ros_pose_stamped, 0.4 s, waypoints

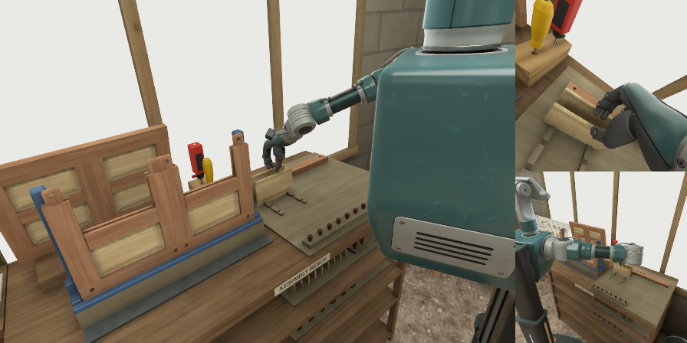R 507 -438 136, 8 -2 -100, 91 -41 9, 18, tips 15 31 125, 24 63 125, 6 63 125, -10 40 66, -21 39 60. Base. Camera 69 388 567, 47 -77 -43, -87 -49 -8
pose: {position: {x: 0.5067, y: -0.4375, z: 0.1359}, orientation: {x: 0.838, y: 0.544, z: 0.028, w: 0.033}}
gripper: {position: 0.0176}
thumb: {thumb_x: 0.0150, thumb_y: 0.0305, thumb_z: 0.1246}
index: {index_x: 0.0239, index_y: 0.0633, index_z: 0.1254}
middle: {middle_x: 0.0062, middle_y: 0.0630, middle_z: 0.1253}
ring: {ring_x: -0.0099, ring_y: 0.0403, ring_z: 0.0665}
little: {little_x: -0.0212, little_y: 0.0392, little_z: 0.0598}
base: {forward: 0.0000, left: 0.0000, turn_left: 0.000}

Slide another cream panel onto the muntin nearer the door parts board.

pose: {position: {x: 0.5069, y: -0.4369, z: 0.1010}, orientation: {x: 0.838, y: 0.544, z: 0.028, w: 0.033}}
gripper: {position: 0.0179}
thumb: {thumb_x: 0.0151, thumb_y: 0.0303, thumb_z: 0.1247}
index: {index_x: 0.0235, index_y: 0.0637, index_z: 0.1252}
middle: {middle_x: 0.0062, middle_y: 0.0635, middle_z: 0.1253}
ring: {ring_x: -0.0099, ring_y: 0.0403, ring_z: 0.0667}
little: {little_x: -0.0205, little_y: 0.0393, little_z: 0.0593}
